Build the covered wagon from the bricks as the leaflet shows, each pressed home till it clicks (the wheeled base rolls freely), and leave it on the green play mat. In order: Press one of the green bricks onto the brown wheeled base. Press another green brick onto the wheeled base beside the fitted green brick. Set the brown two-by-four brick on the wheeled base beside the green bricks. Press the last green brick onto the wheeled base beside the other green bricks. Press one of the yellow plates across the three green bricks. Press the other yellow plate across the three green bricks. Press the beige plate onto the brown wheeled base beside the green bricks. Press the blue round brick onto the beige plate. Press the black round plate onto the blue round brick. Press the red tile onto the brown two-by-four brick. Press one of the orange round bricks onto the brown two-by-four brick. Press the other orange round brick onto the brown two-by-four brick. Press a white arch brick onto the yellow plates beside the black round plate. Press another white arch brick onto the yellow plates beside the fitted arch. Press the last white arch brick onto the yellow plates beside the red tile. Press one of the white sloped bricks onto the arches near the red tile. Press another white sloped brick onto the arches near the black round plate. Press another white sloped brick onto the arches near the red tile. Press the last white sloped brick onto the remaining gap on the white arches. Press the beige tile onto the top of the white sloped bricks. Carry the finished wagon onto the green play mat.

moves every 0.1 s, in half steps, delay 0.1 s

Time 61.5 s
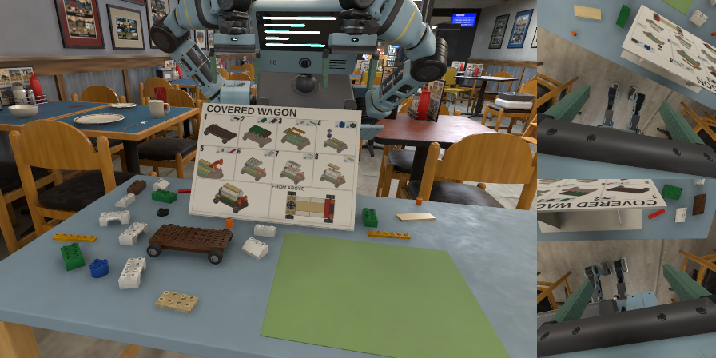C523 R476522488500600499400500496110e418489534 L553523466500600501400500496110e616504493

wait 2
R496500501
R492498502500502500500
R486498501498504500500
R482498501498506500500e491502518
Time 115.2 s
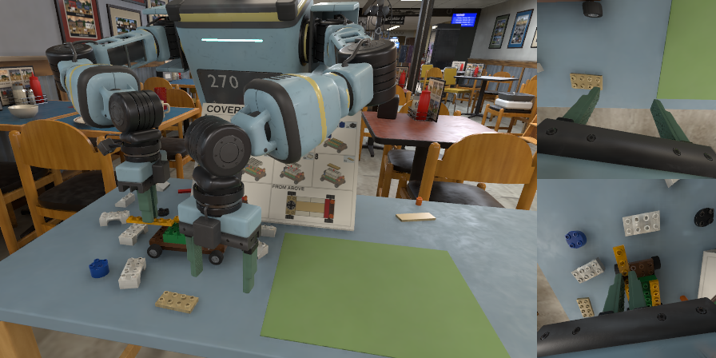C523 R445580387500600500513500599008e388512441 L485586345500600501594500467081e543508392

R577504487 L510508478498482500500
R553508492
R527506495 L498500500
hold
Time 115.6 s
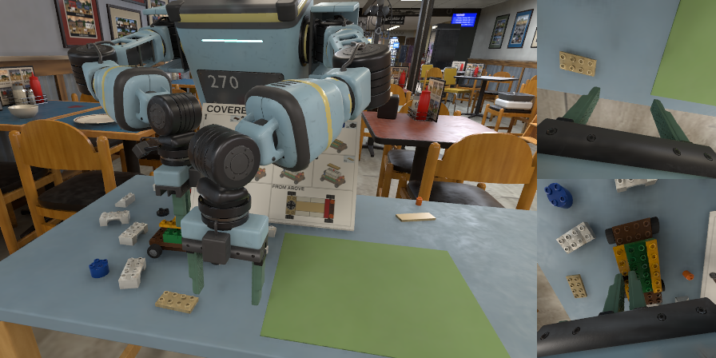C523 R460581384500600500515500599008e404513435 L487587341499600500598500478081e541510392

hold
hold
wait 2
R500502502
R499502504
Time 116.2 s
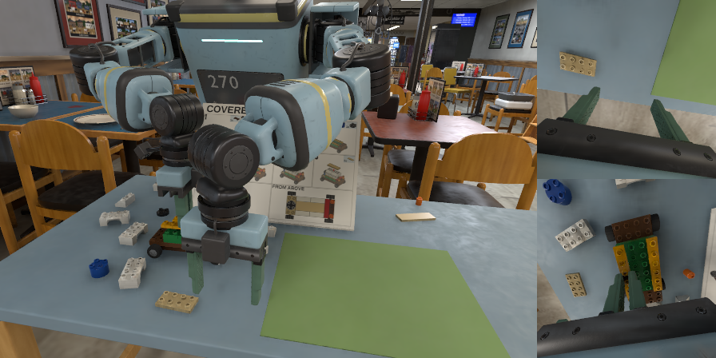C523 R460581384500600499515501599008e404513435 L487587341500600500598500478081e541510392

hold
R500500500
hold
hold
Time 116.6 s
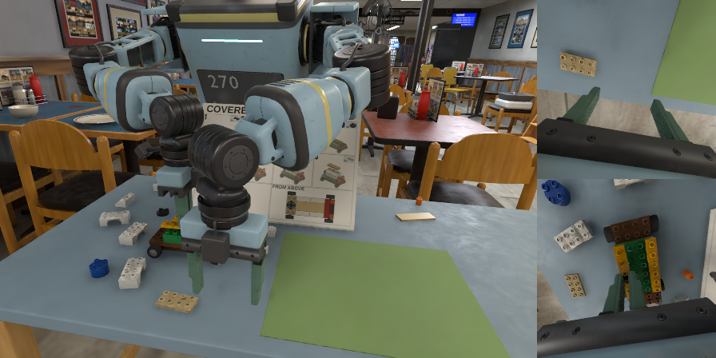C523 R460581384500600499515501599008e404513435 L487587341500600500598500478081e541510392

R502506500
R504512499500502500500
R502514502
R502510500
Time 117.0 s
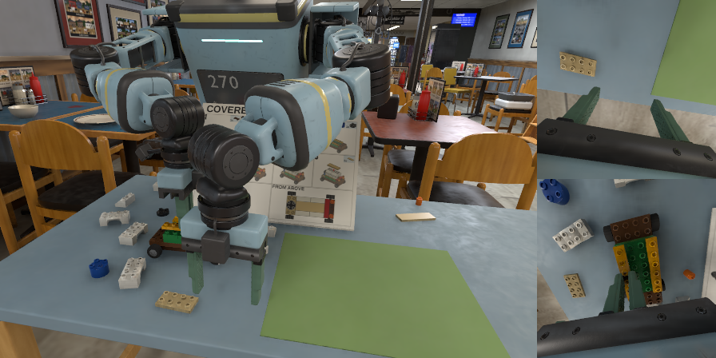C523 R461583384500600500515501599008e405514435 L487587341500600500598500478081e541510392

R500506498
hold
R499502496
hold
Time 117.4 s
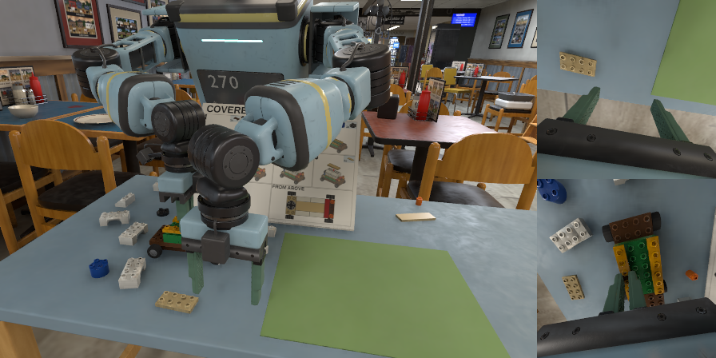C523 R461584384500600499516501599008e405514435 L487587341500600500598500478081e541510392

hold
R500504500
R500508502
R500516500
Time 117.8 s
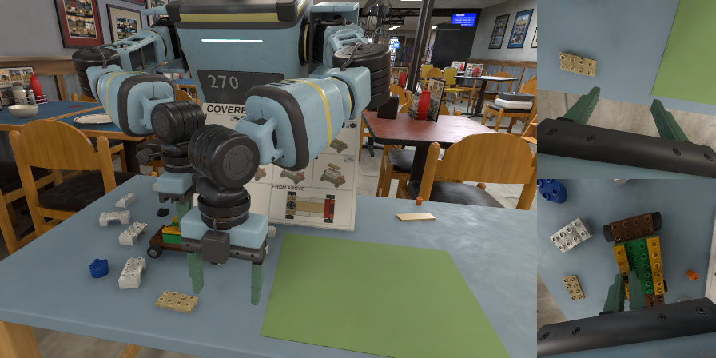C523 R461584384500600500516500599008e405514435 L487587341500600500598500478081e541510392

R498526500
R498534500
R498532500502500500500
hold
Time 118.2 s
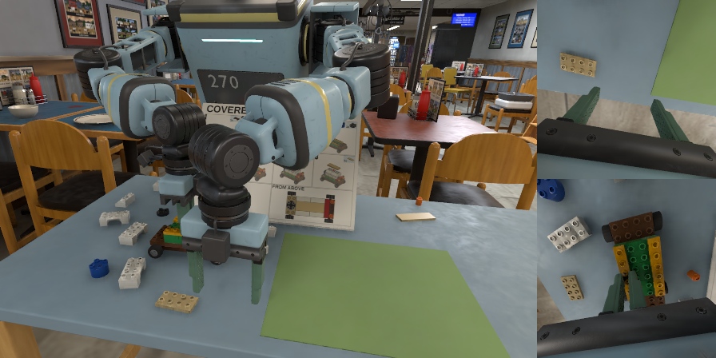C523 R461585384500600499516501599009e406515435 L487587341500600500598500478081e541510392

hold
hold
hold
R494516501
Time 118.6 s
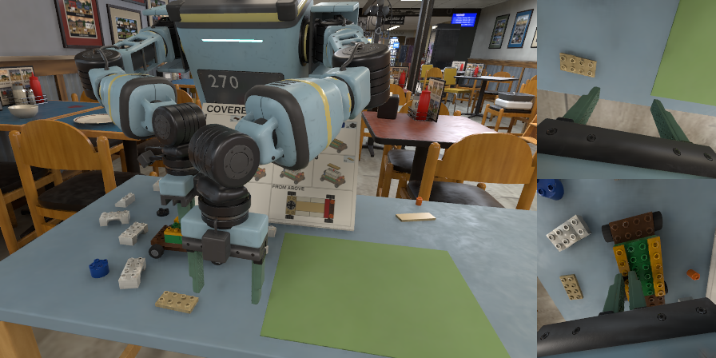C523 R461585384501600499515500599008e406515435 L487587342500600500598500478081e541510392

R494504501500500500516
R496502501
hold
R500498500
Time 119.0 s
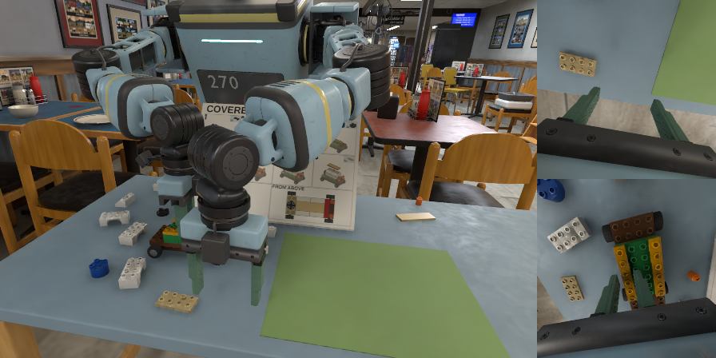C523 R461586384501600500515500599024e405515435 L487587341500600500598500478081e541510392

R500496500
R500484500
R496470499500500500524
R475462499
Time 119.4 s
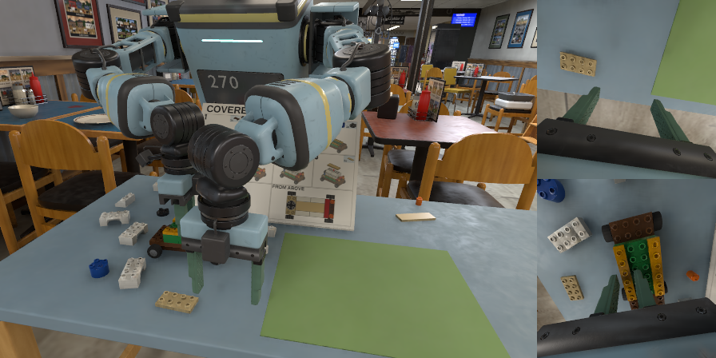C523 R461583384501600499515501599024e404513435 L487587341500600500598500478081e541510392

R451458501502498502500
R427450500502496502500
R410442499500494500500 L491500504
R398442500500494500500 L447502523
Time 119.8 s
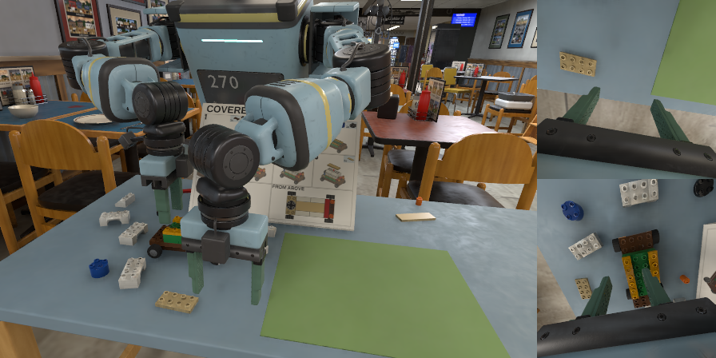C523 R451575384500600500514500599048e396509436 L487587341499600500598500478081e541510392

R396446500500494500500 L402506542
R394452500502494500500 L393518547500502498500
R392454499502494500500 L414528537
R392462499500494502500 L453522521
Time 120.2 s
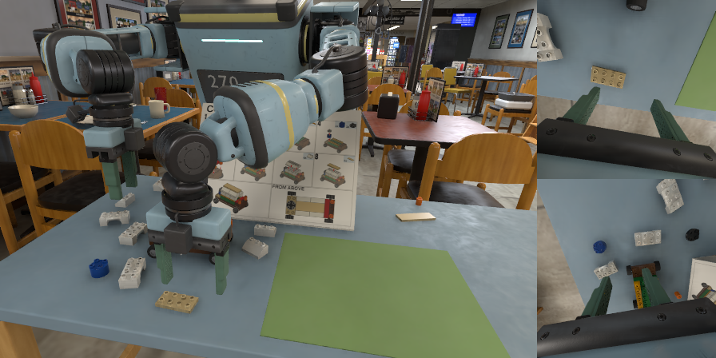C523 R426561384501600500509500600048e377501445 L468589349500600500597500477081e526513394

R392468499500494502500 L485508507500500502500
R402478501
R412488499500496500500
R431500499500496500500
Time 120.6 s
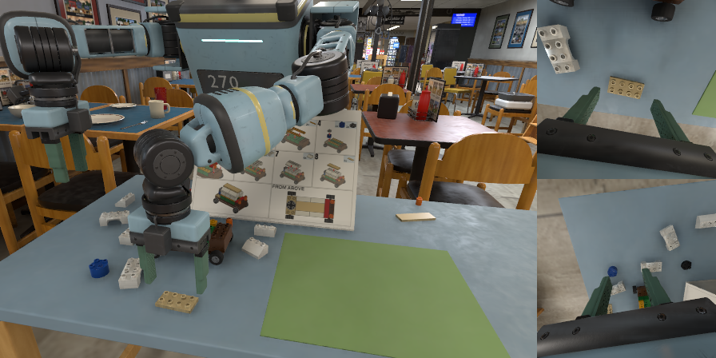C523 R404555384500600500505500600048e367498453 L465591351500600500597500477081e524514395

R451506499
R478506500
R494502499
R500500500
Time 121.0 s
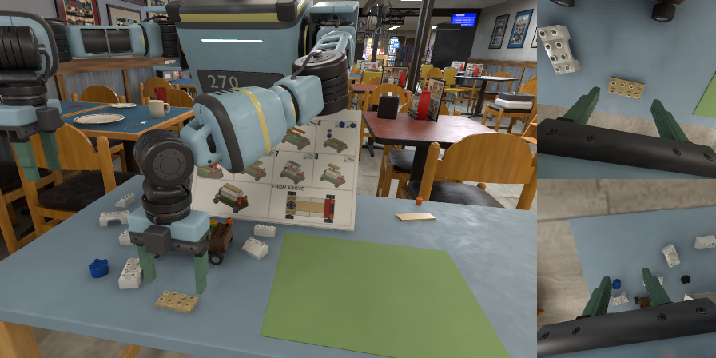C523 R395556384500600500503500600048e365499455 L465591351500600500597500477081e524514395

hold
L500504500
L498524500
L496544501
L498546500
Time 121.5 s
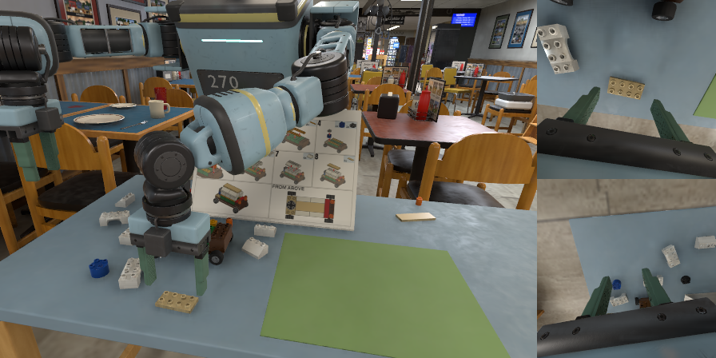C523 R395556384500600500503500600048e365499455 L464595351499600500597500477081e522516396

L500532500
L500520500
L500512500
L500506500
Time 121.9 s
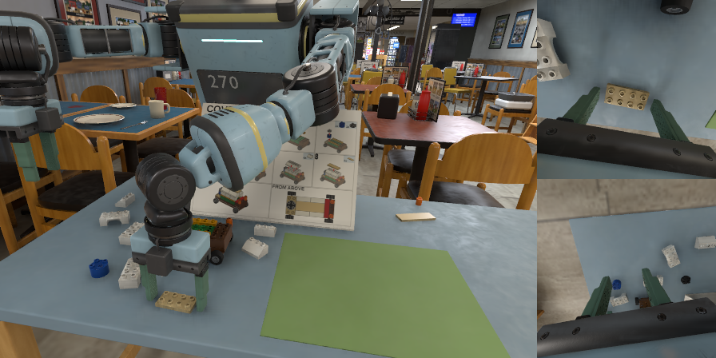C523 R395556384500600500503500600048e365499455 L464601351499600500597501477081e520519397

hold
L500500500500500500471
hold
hold
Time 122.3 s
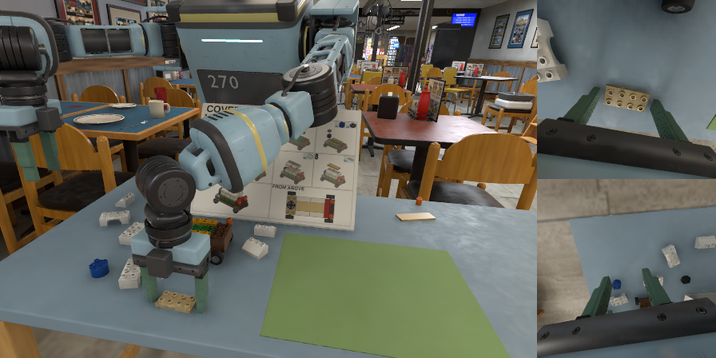C523 R396556384500600500503500600048e365499455 L464601351500600500597500477073e520519398

hold
hold
hold
L500486500
L498470502500504500500
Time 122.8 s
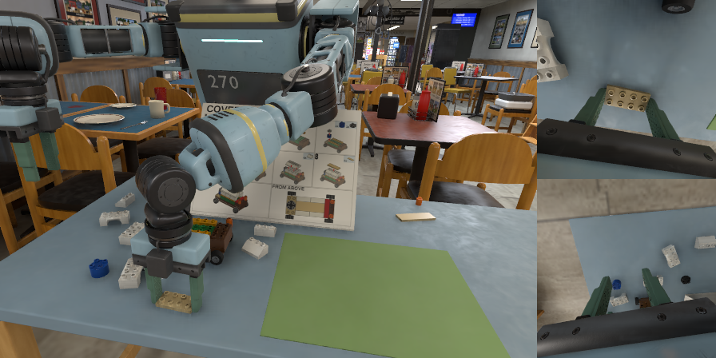C523 R396556384500600500503500600048e365499455 L464601351500600500597500477063e520519398

L494456513500522500500
L486448531500544500500e523460483
L477440551500562498500
L470436567500576498500
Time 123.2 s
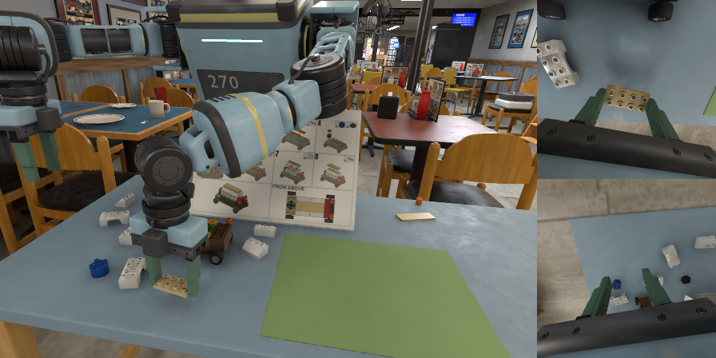C523 R396556384500600500504500600048e365499455 L463593354499600500592500461063e524513395

L465446582502582500500
L460458589502584500500
L459476594502582500500
L458490596500582500500
